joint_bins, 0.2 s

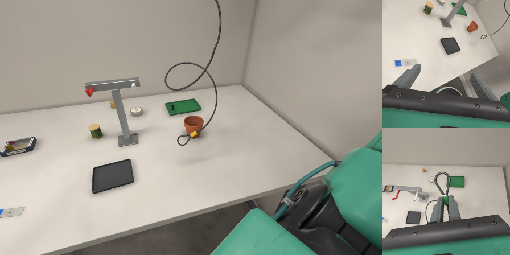R joints 14 135 15 99 -60 69 29, 501 -465 507, 67 -13 -73, -19 -98 0, 12. L joints 48 43 -23 111 -80 83 4, 559 168 184, 13 -81 -57, -79 -44 44, 110. Torso joints 514. Base. Head -42 37. Camera 118 -59 500, 60 -53 -60, -67 -75 0

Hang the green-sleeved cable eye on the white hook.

120 129 152 142 120 133 157 0 128 128 128 128 128 128 128 255 129 128 128 128 128 128
